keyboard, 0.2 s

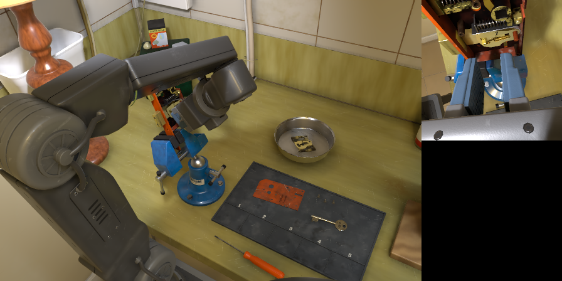R -83 470 581, -53 70 48, 65 -4 76, 21. Camera 700, -5 68 73, 100 7 0

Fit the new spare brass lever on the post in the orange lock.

> d18 r9 s15 z34
